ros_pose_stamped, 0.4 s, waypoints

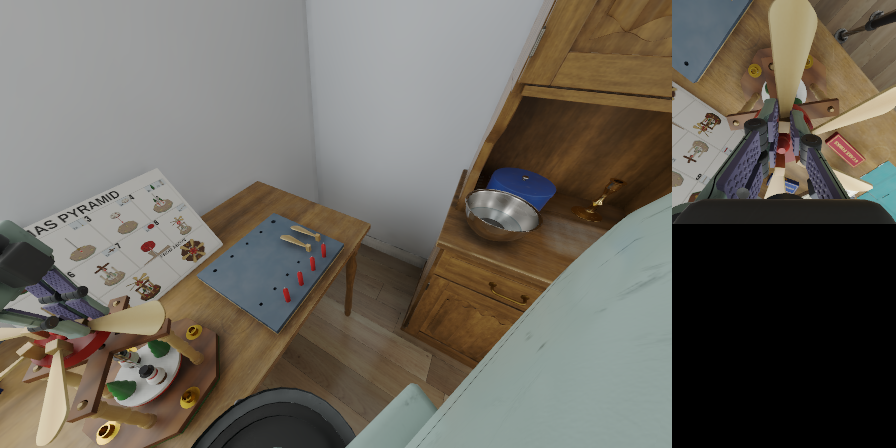R 536 167 292, 1 -4 -100, -92 38 -2, 12. Base. Head -35 43. Camera 224 -47 597, 60 -42 -68, -57 -82 0
pose: {position: {x: 0.5360, y: 0.1674, z: 0.2925}, orientation: {x: 0.554, y: -0.832, z: 0.020, w: 0.009}}
gripper: {position: 0.0120}
base: {forward: 0.0000, left: 0.0000, turn_left: 0.000}
head: {pan: -0.605, tilt: 0.750}

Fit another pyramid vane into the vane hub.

pose: {position: {x: 0.5277, y: 0.1744, z: 0.2927}, orientation: {x: 0.421, y: -0.907, z: 0.019, w: 0.011}}
gripper: {position: 0.0085}
base: {forward: -0.0001, left: 0.0000, turn_left: 0.000}
